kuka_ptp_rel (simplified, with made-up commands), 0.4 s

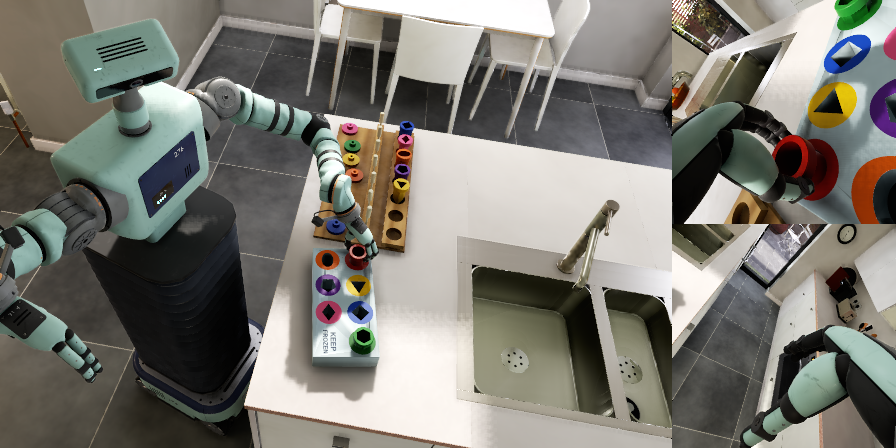R joints -17 106 70 92 149 -127 60, 313 -466 503, 0 0 -100, 100 0 0, 81, tips 13 -10 103, 18 89 104, 3 90 105. L joints 42 47 -41 111 64 -96 79, 497 178 93, -1 1 -100, -100 10 1, 42, tips 13 -11 104, 20 -66 105, 6 -66 105. Torso joints 355. Base. Camera 728 -578 1160, -24 59 -77, 89 46 8

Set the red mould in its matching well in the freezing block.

R: PTP_REL {A1 -0.02, A2 0.06, A3 -0.06, A4 -0.03, A5 -0.05, A6 0.11, A7 -0.07}
L: PTP_REL {A1 -0.78, A2 -0.52, A3 -0.46, A4 -0.81, A5 -1.64, A6 1.43, A7 -0.75}
L: GRIP(41.0)
L: SET_thumb({thumb_x -1.2, thumb_y 14.8, thumb_z 2.1})
L: SET_index({index_x 0.8, index_y -6.7, index_z 0.9})
L: SET_middle({middle_x 0.0, middle_y -7.7, middle_z 1.8})
